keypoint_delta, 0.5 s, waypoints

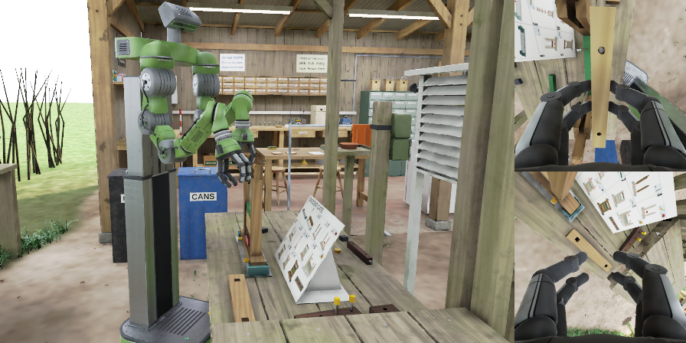R -66 286 1403, 32 91 -25, 78 -40 -48, 36, tips 19 -26 146, 18 27 147, -18 27 147, -18 -27 147. L -59 271 1659, 0 100 0, -99 0 -14, 17, tips 18 17 146, 18 -17 146, -18 -17 146, -18 17 146. Base. Camera 1364, 0 18 98, 100 -1 0

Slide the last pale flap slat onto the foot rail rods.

R500500500504498498497502502t500501500i500500500m500499500r500500500 L539503507518500500489499496t500473486i500539476m500537479r500467483 B500500500
